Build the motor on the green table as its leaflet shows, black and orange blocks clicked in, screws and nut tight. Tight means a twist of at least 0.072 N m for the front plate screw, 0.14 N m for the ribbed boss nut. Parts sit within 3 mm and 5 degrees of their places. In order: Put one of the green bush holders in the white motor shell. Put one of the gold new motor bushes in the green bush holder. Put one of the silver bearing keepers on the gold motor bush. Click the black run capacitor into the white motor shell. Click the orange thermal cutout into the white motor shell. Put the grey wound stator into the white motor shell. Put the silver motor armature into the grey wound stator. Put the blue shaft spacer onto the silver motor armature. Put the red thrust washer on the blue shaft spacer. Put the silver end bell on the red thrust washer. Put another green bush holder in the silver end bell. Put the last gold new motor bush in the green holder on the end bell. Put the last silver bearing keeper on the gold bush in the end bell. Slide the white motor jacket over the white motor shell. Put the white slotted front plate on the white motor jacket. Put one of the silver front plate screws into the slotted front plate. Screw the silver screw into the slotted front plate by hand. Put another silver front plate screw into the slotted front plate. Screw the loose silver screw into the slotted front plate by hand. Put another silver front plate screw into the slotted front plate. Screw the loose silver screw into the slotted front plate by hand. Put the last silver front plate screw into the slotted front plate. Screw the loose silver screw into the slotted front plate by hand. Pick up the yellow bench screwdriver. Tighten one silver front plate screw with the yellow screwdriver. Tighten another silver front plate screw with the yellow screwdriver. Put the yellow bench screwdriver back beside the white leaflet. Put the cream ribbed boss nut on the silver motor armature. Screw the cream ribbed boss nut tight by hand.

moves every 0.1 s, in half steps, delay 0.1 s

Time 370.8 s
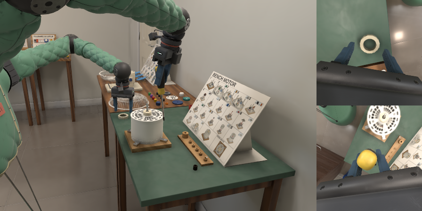C520 R510561466482598509546500589033e456487352 L459626561500600499402500519072e366549645

R584536432492466478500e537558484
R585536434493466477500e537564478
R585538436494466478500e528552483
R585536439496466477500e519538489
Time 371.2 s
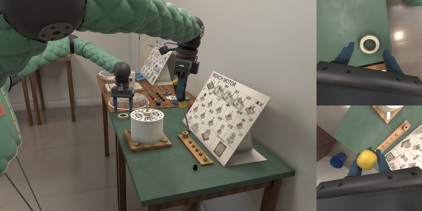C520 R528569452496600501523500597033e460497347 L459625561500600500402500519072e366549645

R582536445496468477500
R583538446497468476500
R581546453499466477500
R579550460502468475500
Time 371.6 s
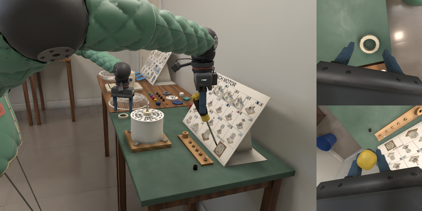C520 R545577442511599500500500600033e462504342 L459625561500600499402501519072e366549645

R570550471502476469500
R559546483503486463500e518554479
R556546491504490459500e518556479
R554546495507492459500
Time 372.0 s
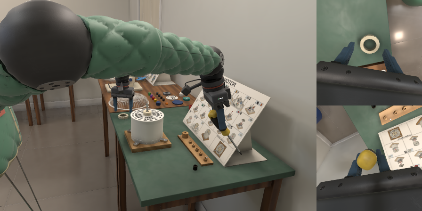C520 R559587438534594504487500599033e464513336 L459625561500600499402500519072e366549645

R552550499507492459500e518548493
R554554504507492459500e524570487
R551556506508492461500e526574490
R551554506508492461500
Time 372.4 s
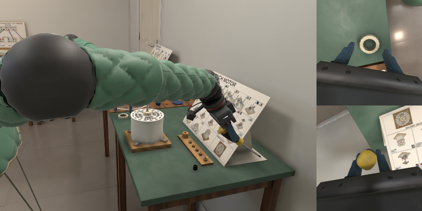C520 R571598438558581510482500598033e467524332 L459625561500600499402500519072e366549645

R548552506508490461500
R546554510510490460500
R543554513511490461500
R541556517510492462500e528584510
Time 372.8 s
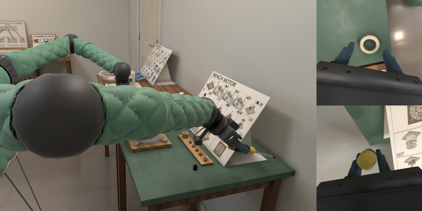C520 R581610440576562519476500597033e470537330 L459625561500600500402500519072e366549645

R540556521508494469500e531580523
R538558528507496475500e535582534
R533558529507498478500
R528556529507498481500
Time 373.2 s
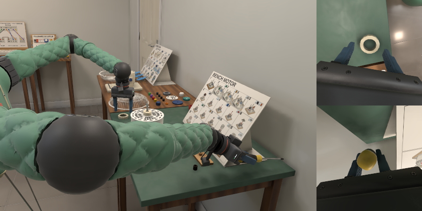C520 R590622444586546523474500596033e475552333 L459625561500600500402500519072e366549645

R516546521e520588523
R505534512e505602503 Le513504497
R498522501e499598493 Le514496495
R497514497500500497510e496574495
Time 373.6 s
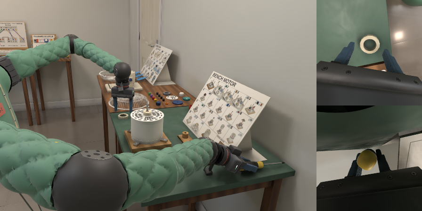C520 R592630447588542524473500596033e475570333 L459625561500600500402500519072e366549645

R499502498500500497508e500540503
hold
hold
hold
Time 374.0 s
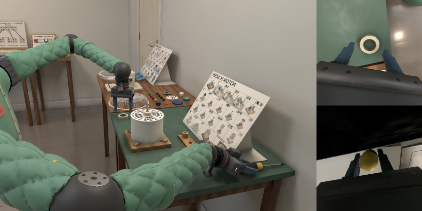C520 R592631447588541524473500596041e475574332 L459625561500600500402500519072e366549645

hold
hold
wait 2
R498498501
hold
